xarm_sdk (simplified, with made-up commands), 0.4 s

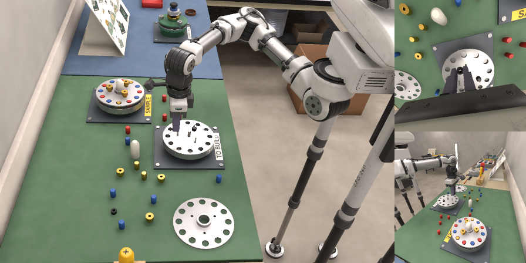R 679 -8 968, 1 0 -100, 1 -100 0, 15. Base. Camera 743 895 1729, -11 -75 -65, -99 7 8
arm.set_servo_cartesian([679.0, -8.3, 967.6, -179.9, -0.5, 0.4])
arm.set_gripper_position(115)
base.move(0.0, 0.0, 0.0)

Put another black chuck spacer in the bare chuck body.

arm.set_servo_cartesian([669.7, -23.5, 954.0, -180.0, -0.2, 0.5])
arm.set_gripper_position(1)
base.move(-0.2, -0.1, 0.0)
